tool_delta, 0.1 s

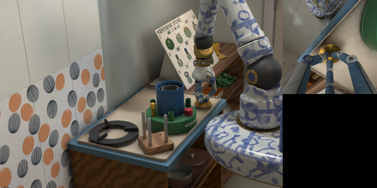R 208 772 1749, -1 100 0, -97 -1 25, 8, tips 0 -10 146, 11 6 146, -11 6 146. Base. Camera 1610, -2 39 92, 100 6 0

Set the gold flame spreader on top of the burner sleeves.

R503501469500500500492t500511494i484491490m515492491 B500500500
